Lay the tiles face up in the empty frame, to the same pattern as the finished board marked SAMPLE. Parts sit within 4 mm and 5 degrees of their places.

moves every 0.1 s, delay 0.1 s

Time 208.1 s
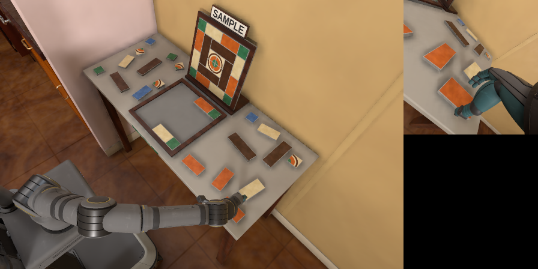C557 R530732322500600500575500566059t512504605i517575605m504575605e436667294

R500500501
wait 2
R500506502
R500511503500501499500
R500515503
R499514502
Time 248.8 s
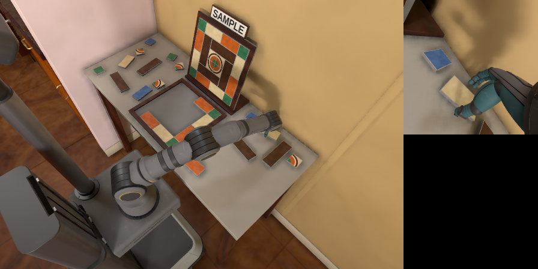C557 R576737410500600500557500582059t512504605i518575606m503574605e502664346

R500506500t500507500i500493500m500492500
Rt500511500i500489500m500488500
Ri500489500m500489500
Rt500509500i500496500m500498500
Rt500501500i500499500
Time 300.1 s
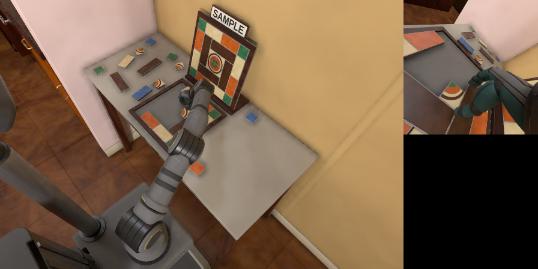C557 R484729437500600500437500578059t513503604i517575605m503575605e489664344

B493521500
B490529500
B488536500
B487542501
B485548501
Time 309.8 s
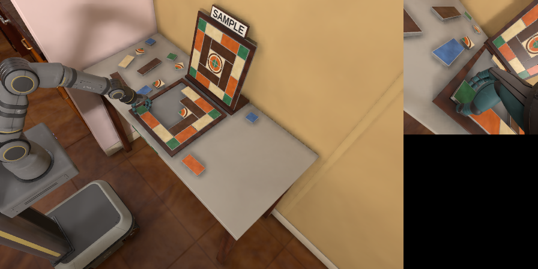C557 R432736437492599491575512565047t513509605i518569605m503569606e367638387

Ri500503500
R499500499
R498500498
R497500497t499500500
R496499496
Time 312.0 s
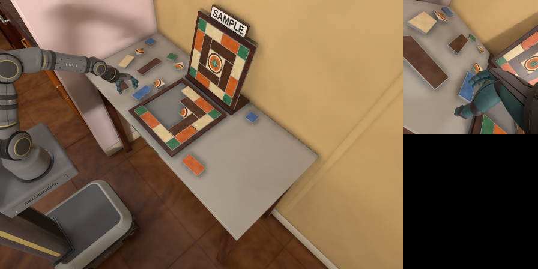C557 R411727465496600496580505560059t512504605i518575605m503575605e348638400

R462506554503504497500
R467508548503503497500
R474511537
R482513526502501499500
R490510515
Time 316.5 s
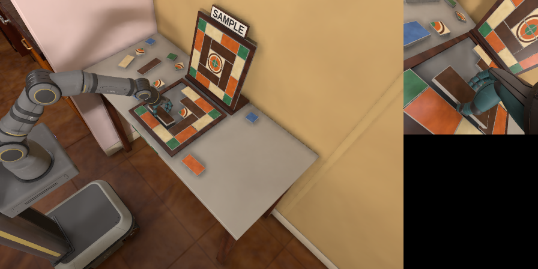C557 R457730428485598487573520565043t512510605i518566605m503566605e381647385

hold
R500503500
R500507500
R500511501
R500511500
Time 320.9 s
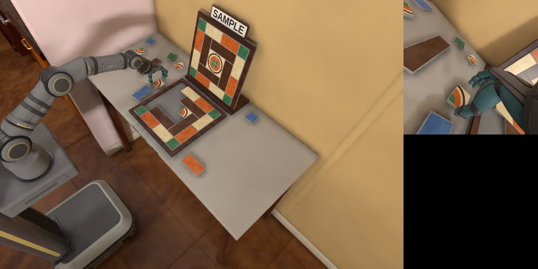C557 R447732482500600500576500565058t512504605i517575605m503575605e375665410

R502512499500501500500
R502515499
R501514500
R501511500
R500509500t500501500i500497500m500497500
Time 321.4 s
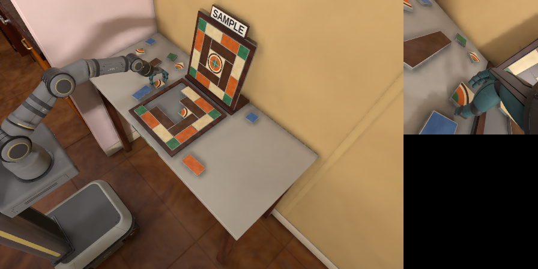C557 R447738482500600500576500565058t512504605i517575605m503575605e376668411

R500506499t500507500i500491500m500492500
R500504499t500511500i500488500m500488500
Ri500489500m500489500
Rt500505500i501500500m500495500
Rt501502500i500499500m500500499
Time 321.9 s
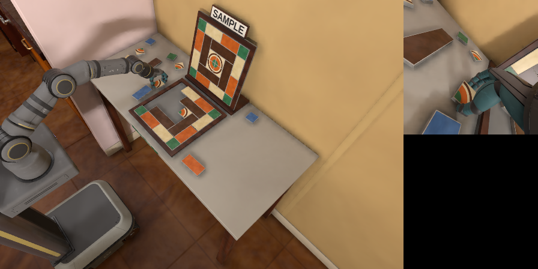C557 R447739482500600500576500565044t513510605i518566605m503567605e376668411

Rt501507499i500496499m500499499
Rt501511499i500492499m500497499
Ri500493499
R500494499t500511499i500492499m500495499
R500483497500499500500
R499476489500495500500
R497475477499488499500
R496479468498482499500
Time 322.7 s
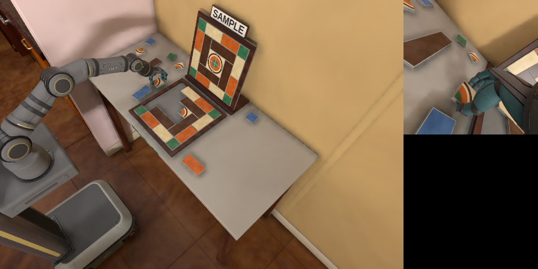C557 R447734479500600499573500568043t512510605i518566605m503566605e376662408

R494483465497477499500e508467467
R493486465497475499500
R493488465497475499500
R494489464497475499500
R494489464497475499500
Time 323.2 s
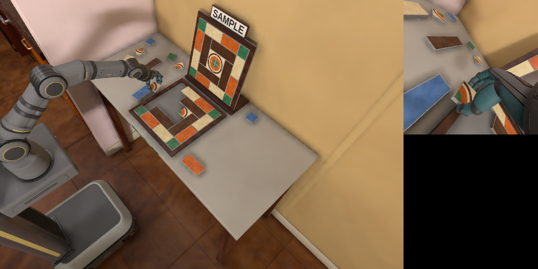C557 R444727463504600496543502590036t512514604i518562605m503564605e380651393

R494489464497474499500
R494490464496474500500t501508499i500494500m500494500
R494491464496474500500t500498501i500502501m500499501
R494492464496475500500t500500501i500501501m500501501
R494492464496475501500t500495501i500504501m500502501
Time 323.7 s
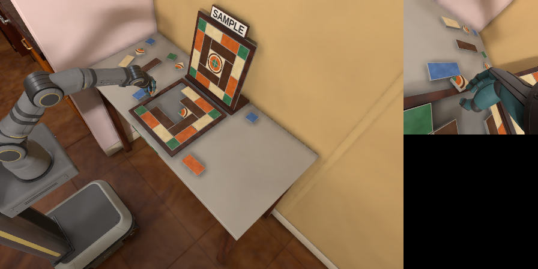C557 R442724450507599493512506599027t513520604i518559605m503560605e383646381

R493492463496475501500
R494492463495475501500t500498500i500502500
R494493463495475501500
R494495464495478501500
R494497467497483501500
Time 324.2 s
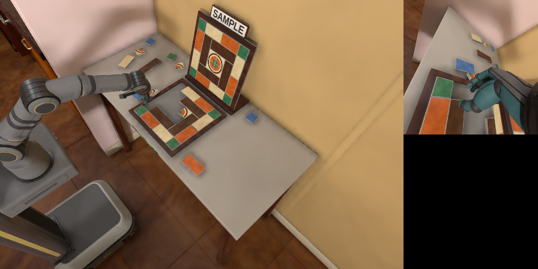C557 R439721434510599489475513596031t513518605i518561605m503561606e384645373

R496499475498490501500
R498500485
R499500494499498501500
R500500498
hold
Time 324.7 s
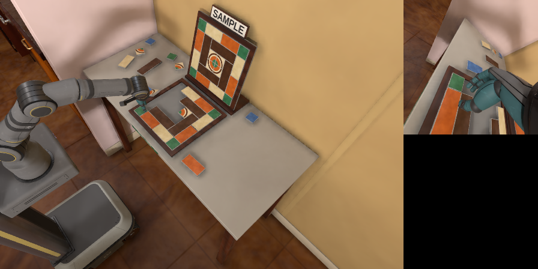C557 R438721428510599489468514594031t513518605i518561605m503561606e383644370

hold
R500499510499504498500t500497500i500502500m500502500
R499499520499508496500t500492500i500508500m500508500
R499499527499513493500t500487500i500513500m500513500
R499500529499517491500t500488500i500512500
R499501529499519490500
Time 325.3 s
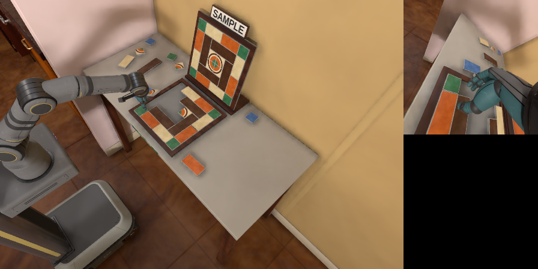C557 R438721434513598486478517596048t513510605i518570605m503570606e381642374

R499500529499520489500
R498501529499520488500
R499501528500520488500
R498502529500520487500
R499502529501520487500
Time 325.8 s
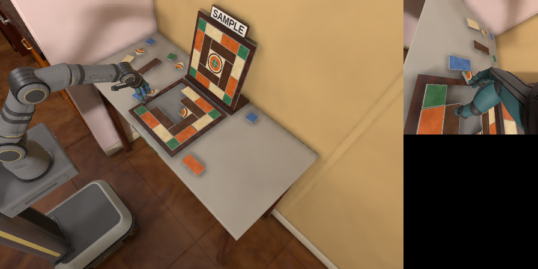C557 R438721446524595479509519598058t513504605i518575605m503574605e374640383

R498503529501519487500
R499504529502519487500
R498505529502519487500
R499506529503519486500
R499508528503519485500
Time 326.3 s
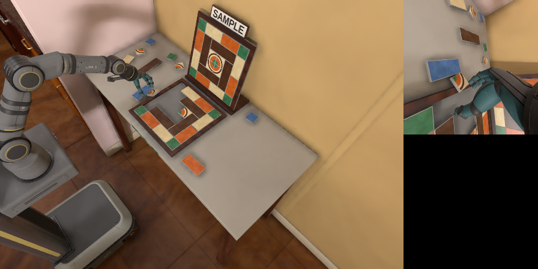C557 R438723458533590473539513591058t513504605i518575605m503574605e363642398

R499510527503518485500
R499512524502514487500
R499514518502509491500
R500511511501505494500
hold
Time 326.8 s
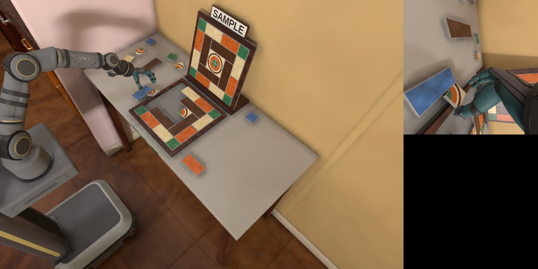C557 R437728467542585468558502581058t513504605i518575605m503574605e352652413

hold
hold
hold
R504504498498501505500
R508507497497501510500
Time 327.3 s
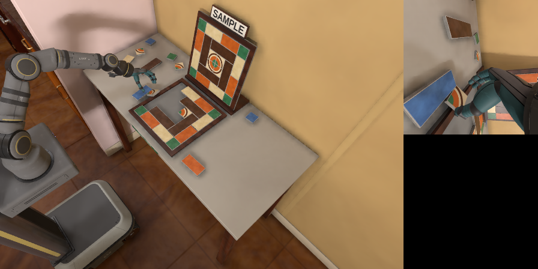C557 R438730468541585467560503580058t513504605i518575605m503574605e352653414

R511510496497501511500
R511511495498501510500
R508512494499500506500
R506512494499500503500
R504510495
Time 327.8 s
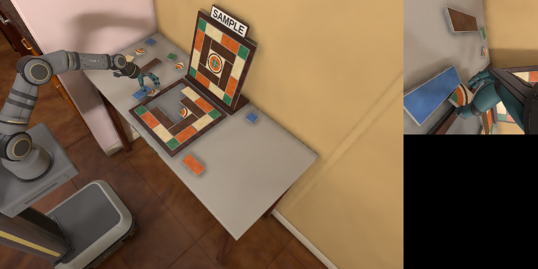C557 R441734466531588464559511580058t513504605i518575605m503574605e361655412

R503508496t500502500i500497500m500497500
R503505497t500508500i500492500m500492500
R502504498t500512500i500488500m500488500
Rt500511500i500489500m500489500
Rt500501500i500495500m500498500
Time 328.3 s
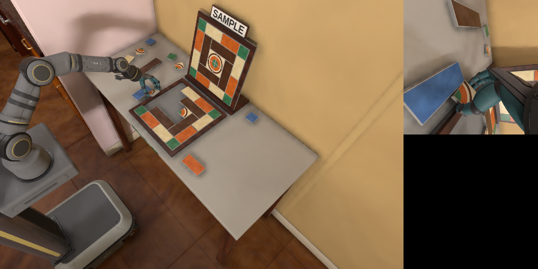C557 R442737465531588464559512580045t513509605i518566606m503567606e362656412

Rt500504500i500499500
Rt500510499i500496499m501498499
Rt501515498i500493499m501496499
Ri500492499
R500494499t501515498i500490499m500493499
R500484499
R500476493500497502500
R499474483499492505500
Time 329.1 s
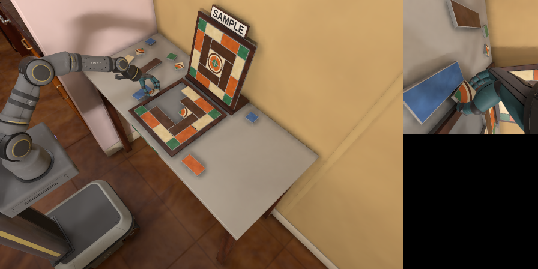C557 R442733465531588464559512580043t513511605i518566605m503566606e362654411

R498478475498486508500
R498482472497482510500
R498484472497480511500
R498486473497480511500
R498487472498479511500
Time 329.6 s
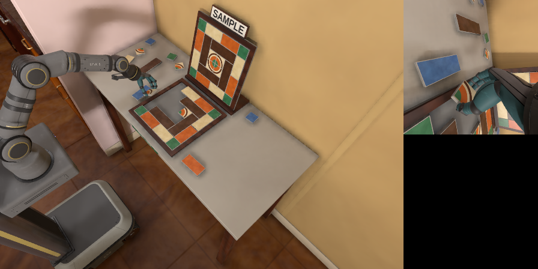C557 R441726455528590467540521589043t513511605i518566605m503566606e369644396

R497488472498479510500
R497489471498479510500
R497490471498479510500
R498492472499481509500
R498495474500486507500
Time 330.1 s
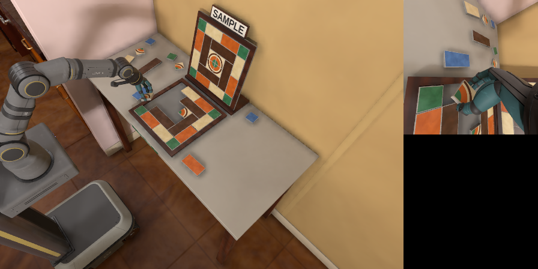C557 R439722443524593472506527596043t513511605i518566605m503566606e375641383

R498498479500491505500
hold
hold
R500499498
hold
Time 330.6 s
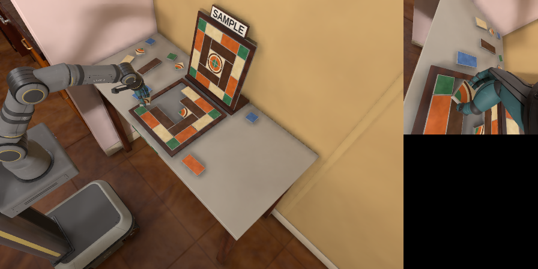C557 R439721438522594474497527596043t513511605i518566605m503566606e376640380

hold
B501500500
B508500500
B521500501
B535499501
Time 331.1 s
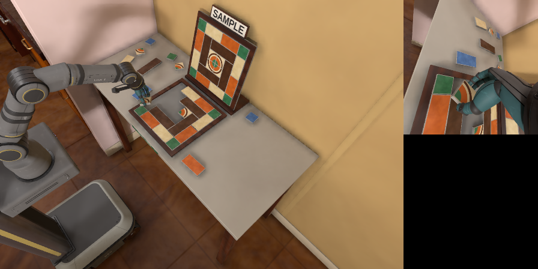C557 R441721440523594474497527596043t513511605i518566605m503566606e378640382

B547499501
R502501501 B555499501
B559499501
B559498501
B555498501
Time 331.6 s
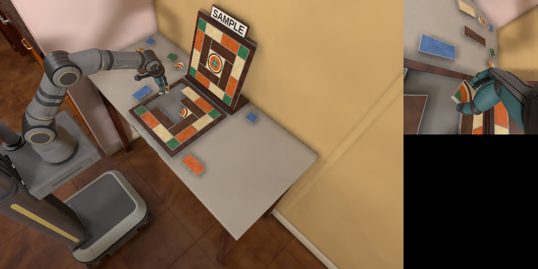C557 R465721462522594474496527596043t513511605i518566605m503566606e400640401

B547499501
B535500501
B521500501
hold
hold
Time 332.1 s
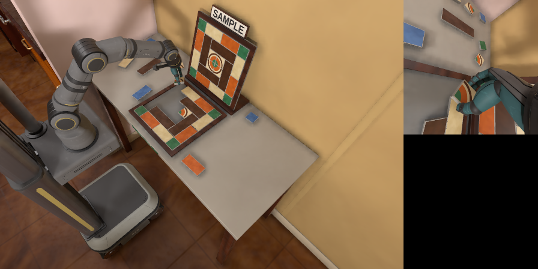C557 R475721471522594474496527596043t513511605i518566605m503566606e412640412

hold
hold
hold
hold
R500502490500496502500
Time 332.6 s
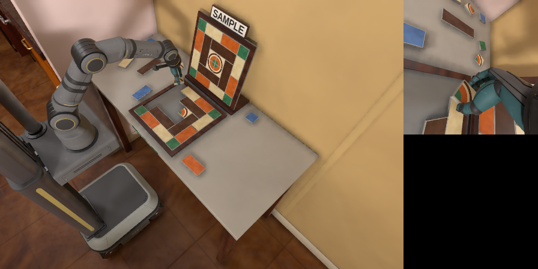C557 R474721471523594474496527596043t513511605i518566605m503566606e412640412

R499505480500492503500
R499507472499486506500
R499506470499482507500
R499505470499479508500
R499504469500478509500
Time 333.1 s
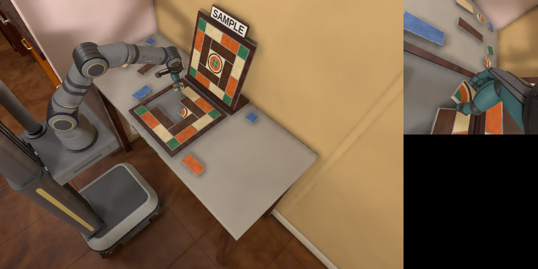C557 R474724461520595477476527593043t513511605i518566605m503566606e415641407

R499505469500477509500
R499505469500477509500
R499507470500477508500
R499508470500478507500
R499512473500482506500
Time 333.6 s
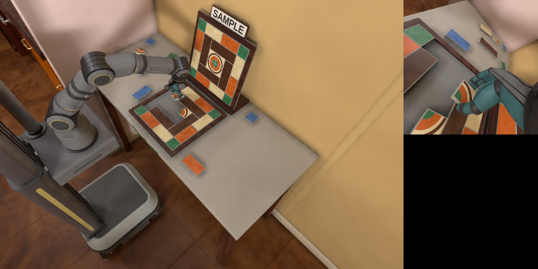C557 R473727447515598484442522578043t513511605i518566605m503566606e421645401

R499514478500487504500
R499511486
R500506493500497501500
hold
hold
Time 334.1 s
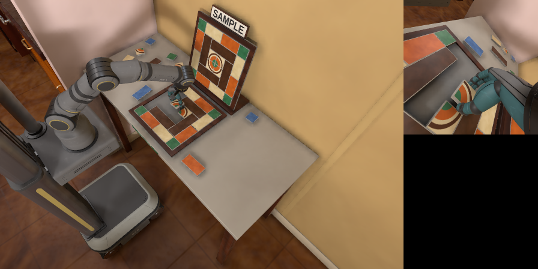C557 R473730443514598485435520573043t513511605i518566605m503566606e423647399

hold
hold
R500504501500499500500
R500508501501498499500t502514498m500494498
R500512501
R500512500
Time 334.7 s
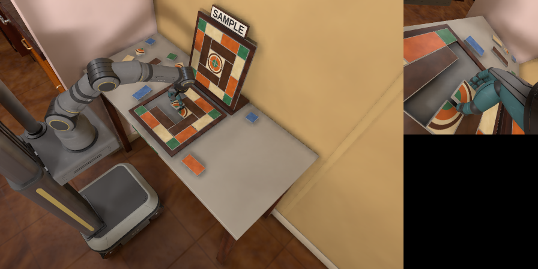C557 R473733443515598486434520572043t514511605i518566605m503566605e424648399

R500510500
R500507500
R501503502
R502501502t500511499i499493499m500496499
R503500501t500504500i500498500m500499500
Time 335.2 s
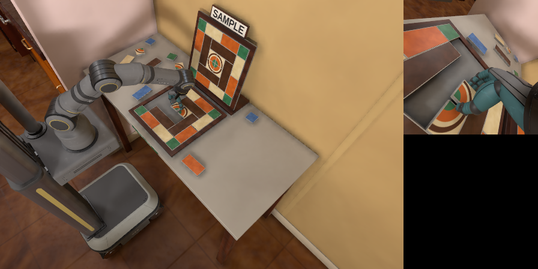C557 R473735444515598486433520572043t514510605i518566605m503566605e425649400

R502499499t500499500i500501500m500501500
R503499497t500499500i500501500m500501500
R504499496t500498500i500502500m500502500
R504499496t500498500i500502500m500502500
R504499496t500496500i500504500m500504500
